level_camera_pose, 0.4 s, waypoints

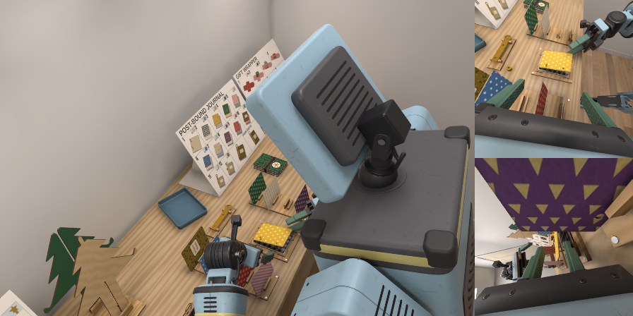R 104 1005 851, -94 21 -28, 18 98 12, 38. L -26 926 703, 32 71 62, 89 -1 -46, 110. Base. Camera 1056, -5 64 77, 100 7 0
R526751463406521472518598512038 L493732426532571562589499454110 B500500500

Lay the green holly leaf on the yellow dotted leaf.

R530740467412521456508595530026 L494732426
